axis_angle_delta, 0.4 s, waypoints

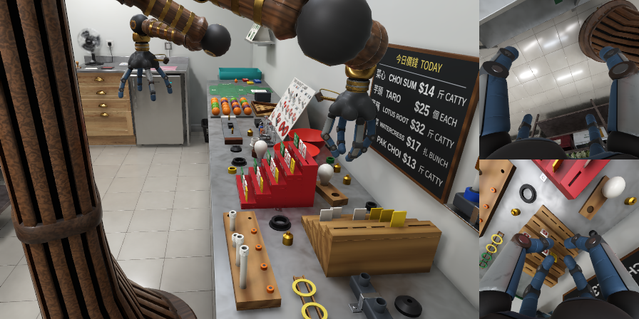R 638 -377 245, -1 1 -100, 90 -44 -1, 36, tips 0 -28 178, 27 0 179, 0 28 179, -28 0 179. L 299 502 278, 0 0 -100, 0 -100 0, 195, tips 0 110 179, 110 0 179, 0 -110 179, -110 0 179. Base. Camera -86 -1006 602, 46 79 -39, 87 -50 2

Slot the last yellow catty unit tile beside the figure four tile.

right position: -0.3 -11.2 -2.0; rotation: -0.02 -0.01 -1.00 28.4; thumb: 0.0 0.0 0.0; index: 0.0 0.0 -0.1; middle: 0.0 0.0 0.0; ring: -0.1 0.0 0.0
left position: 0.0 0.0 0.0
base: 0.0 0.0 0.0
